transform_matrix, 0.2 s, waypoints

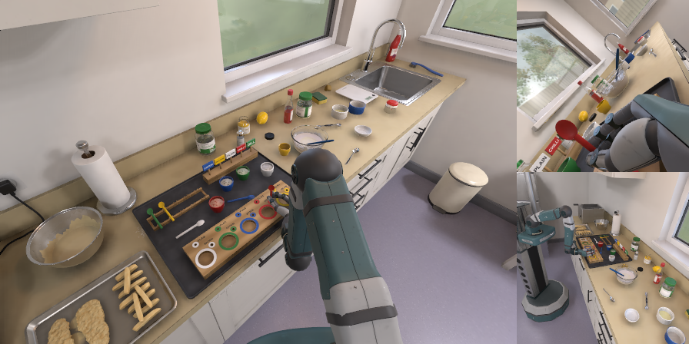R 593 104 60, 71 70 3, 70 -71 -5, 4, tips 15 37 125, 25 55 126, 7 57 125. Base. Head -2 44. Camera 22 171 752, 71 -2 -70, -3 -100 0
matrix: 0.012 0.701 0.713 0.593 -0.057 -0.712 0.700 0.104 0.998 -0.049 0.032 0.060; gripper: 0.004; thumb: 0.015 0.037 0.125; index: 0.025 0.055 0.126; middle: 0.007 0.057 0.125
base: 0.000 0.000 0.000
head: -0.028 0.776

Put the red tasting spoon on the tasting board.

matrix: 0.013 0.703 0.711 0.593 -0.057 -0.709 0.702 0.103 0.998 -0.049 0.031 0.060; gripper: 0.000; thumb: 0.017 0.042 0.124; index: 0.024 0.052 0.124; middle: 0.006 0.054 0.124
